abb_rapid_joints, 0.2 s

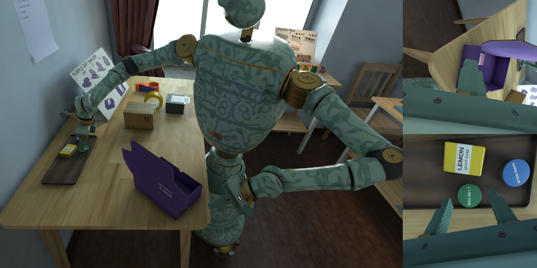R joints 41 62 -49 84 77 -81 82, 492 -491 796, 20 -16 -97, -64 -77 -1, 59. L joints 81 67 -109 124 57 -24 87, 428 173 886, 40 -61 -69, -3 -76 65, 0. Torso joints 325. Base. Camera 842 350 1516, -67 -42 -61, -59 80 11
T_ROB_R: MoveAbsJ [40.7,61.9,-48.8,84.2,77.4,-80.6,82.4], vmax, fine, tool0;
T_ROB_R: g_MoveTo 59.2;
T_ROB_L: MoveAbsJ [81.5,67.4,-108.8,124.2,56.9,-24.1,87.0], vmax, fine, tool0;
T_ROB_L: g_MoveTo 0.0;
Set_torso [324.8];
Set_base [0.0,0.0,0.0];

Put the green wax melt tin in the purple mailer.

T_ROB_R: MoveAbsJ [39.7,59.2,-49.4,80.7,74.4,-78.1,83.1], vmax, fine, tool0;
T_ROB_L: MoveAbsJ [81.5,67.4,-108.8,124.2,56.9,-24.1,86.9], vmax, fine, tool0;
T_ROB_L: g_MoveTo 0.1;
